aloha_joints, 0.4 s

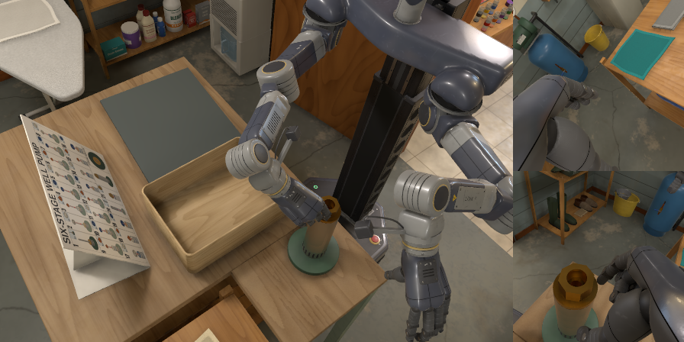R joints -24 98 -66 6 112 -102 -49, 492 161 258, -42 -5 -90, -13 99 0, 38, tips 15 11 124, 15 84 125, 6 44 74, -10 41 66, -21 39 59. L joints 52 101 -61 69 52 -109 64, 556 439 331, -1 0 -100, -50 -87 0, 96, tips 15 12 123, 21 -106 124, 4 -106 125, -13 -107 122, -28 -104 102. Torso joints 580. Base. Camera 965 438 1126, -42 -41 -81, -74 67 5
[0.906, 1.760, -1.064, 1.213, 0.901, -1.906, 1.110, 1.00, 0.015, 0.012, 0.123, 0.021, -0.106, 0.124, 0.004, -0.106, 0.125, -0.013, -0.107, 0.122, -0.028, -0.104, 0.102, -0.423, 1.719, -1.158, 0.110, 1.956, -1.786, -0.856, 0.40, 0.015, 0.011, 0.124, 0.015, 0.084, 0.125, 0.006, 0.044, 0.074, -0.010, 0.041, 0.066, -0.021, 0.039, 0.059, 0.580, 0.000, 0.000, 0.000]

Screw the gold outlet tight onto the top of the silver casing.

[0.906, 1.759, -1.065, 1.213, 0.901, -1.905, 1.111, 1.00, 0.015, 0.012, 0.123, 0.021, -0.106, 0.124, 0.004, -0.106, 0.125, -0.013, -0.107, 0.122, -0.028, -0.104, 0.102, -0.342, 1.667, -1.199, 0.393, 2.029, -1.691, -0.699, 0.40, 0.015, 0.010, 0.124, 0.015, 0.083, 0.125, 0.006, 0.044, 0.074, -0.010, 0.041, 0.066, -0.021, 0.039, 0.059, 0.580, 0.000, 0.000, -0.001]
